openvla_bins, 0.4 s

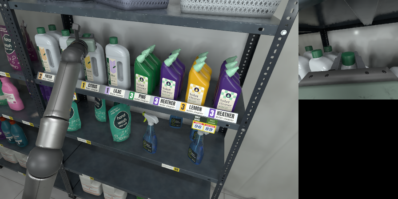R -287 -295 857, -1 -63 78, 100 2 3, 34. Base. Camera 1240, 3 -84 -54

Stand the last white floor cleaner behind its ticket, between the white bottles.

128 129 128 127 128 128 115 128 128 128
